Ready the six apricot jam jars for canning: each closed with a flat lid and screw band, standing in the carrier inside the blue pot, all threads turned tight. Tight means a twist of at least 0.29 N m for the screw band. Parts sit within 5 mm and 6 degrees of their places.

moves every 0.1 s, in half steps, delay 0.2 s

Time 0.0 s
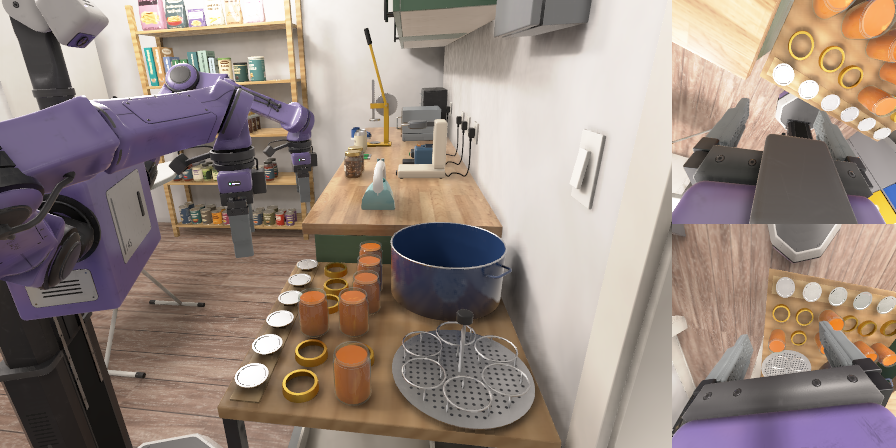C521 R459562406501600500483500598094e421513331 L474580526500600500517500401094e396499545

hold
R500494500 L500494500
R500482500e500482500 L500482500e500482500
R500464500e500464500 L500464500e500464500
R500448500e500450500 L500448500e500450500
R498438500e498446502 L498438500e498446498
R498442500e498448502 L498442500e498448498
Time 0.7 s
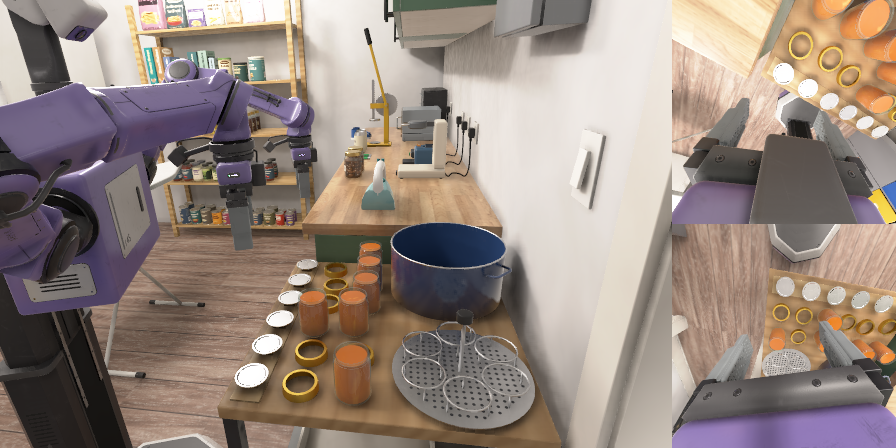C521 R459557406500600500483500598094e421508331 L474574526500600500517500401094e396494544

R500448500e498450500 L500448500e498450500
R500454500e500452500 L500454500e500452500
R500454500e500452500 L500452500e500452500
R500458500e500454500 L500458500e502454500
R500468500e502460498 L500468500e504460502
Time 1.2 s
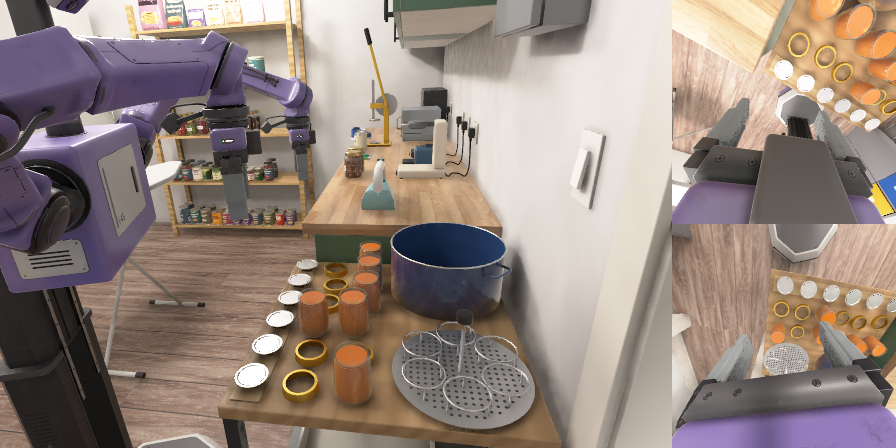C521 R459543406500600500483500598094e420496331 L474561526500600500517500401094e396482544

hold
R500496500 L500496500
hold
hold
hold
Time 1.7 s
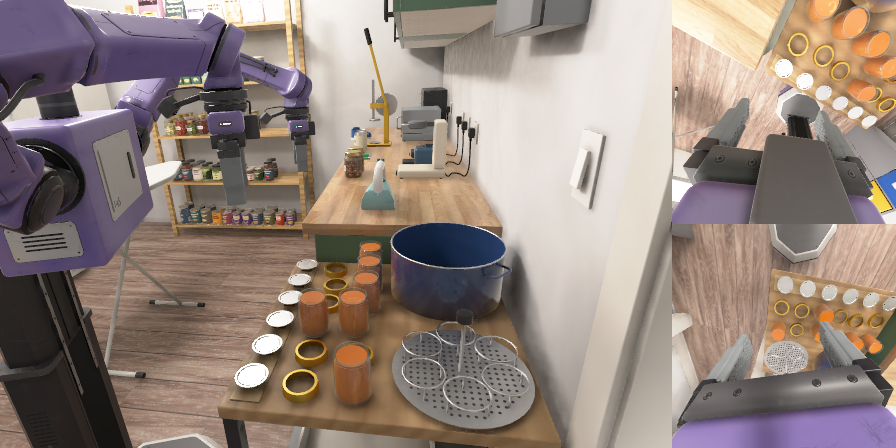C521 R459540406500600500483500598094e421491331 L474558526500600500517500401094e396477545

hold
B500500501
B500500507
B500500517
B500500528
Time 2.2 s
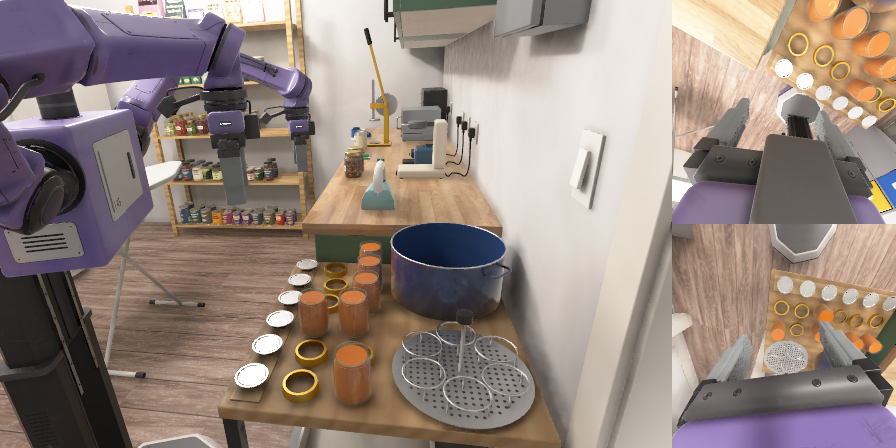C521 R459540407501600500481500598094e421491331 L473558528500600500518500402094e396477545

L498500504 B500500537
R499500504 B500500546
B500500555
R500500502 B500500562
L500500502 B500500568
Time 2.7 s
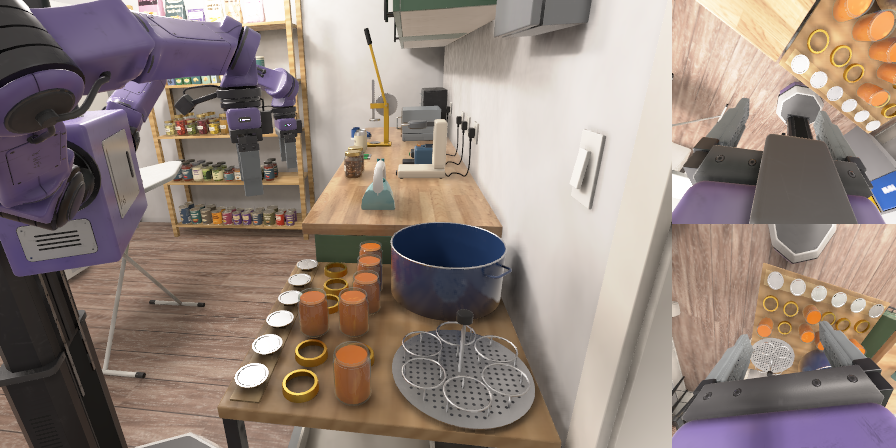C521 R463540421500600500468500595094e436491342 L460558543500600500532500405094e380477549

R499498502 B500500574
L497500501 B500500579
B500500582
R497500501 B500500583
B500500583
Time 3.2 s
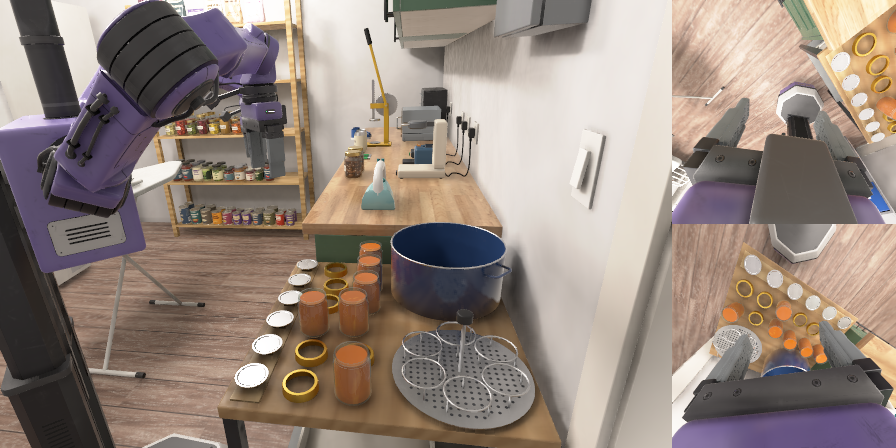C521 R464540450500600500444500583094e460491367 L428558566500600500556500417094e350477551

B500500583
B500500581
B500500578
B500500573
B500500568
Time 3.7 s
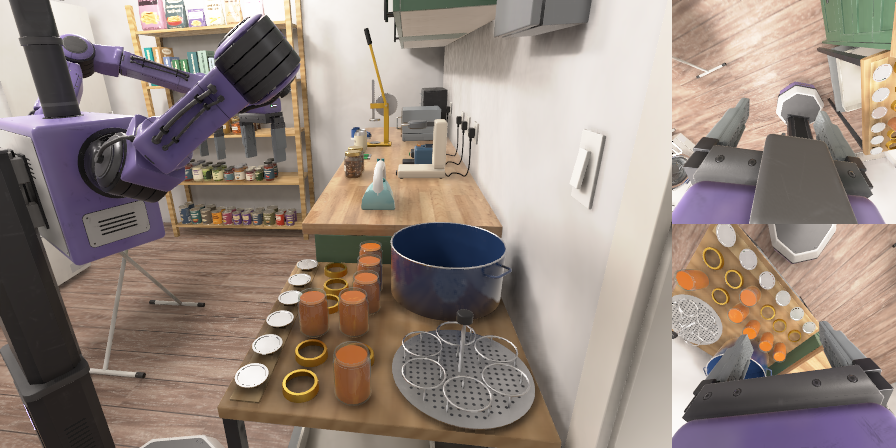C521 R455540484500600500420500560094e477491400 L384558582500600500580500440094e317477543

B500500561
B500500553
B500500545
B500500536
R503500498 L503498501 B500500526
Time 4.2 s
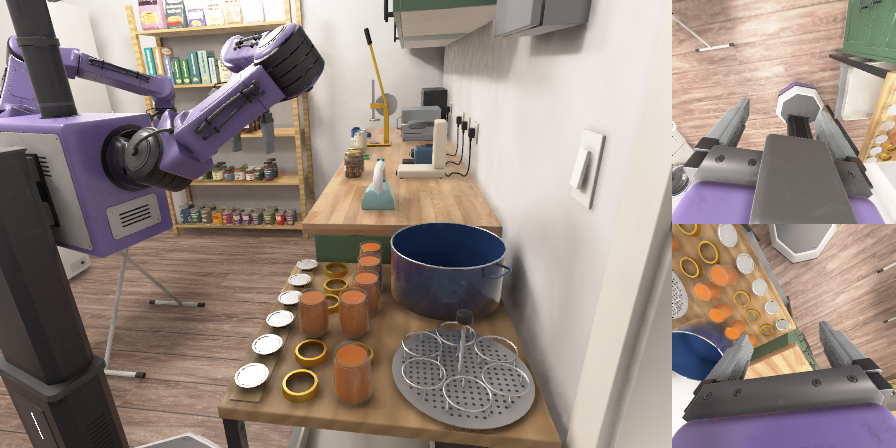C521 R445540501500600500410500544094e483491426 L357558584500600500590500455094e296477532

B500500516
R503500496 L504500500 B501500506
B509500501
R502500499 L504500498 B522500500
B536500501
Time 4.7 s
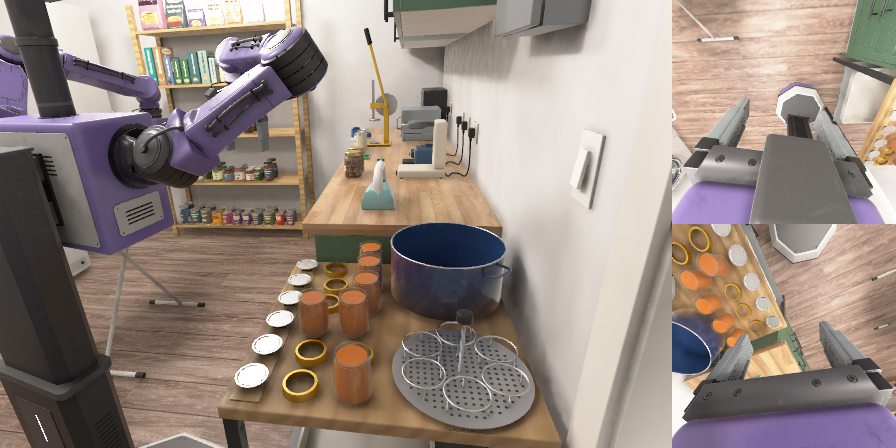C521 R442540506500600501408500539094e485491434 L350558585500600500592500460094e292477530

B548500501
B557500501
B561500502
B561500502
B556500502
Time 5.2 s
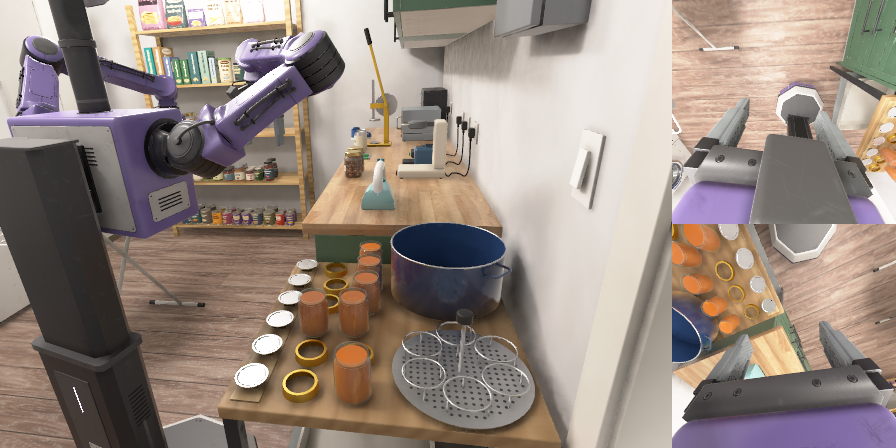C521 R453540530500600500408500539094e495491457 L360558609500600500592500461094e302477553

B548500502
B537500501
B523500501
B509500499
B501500495
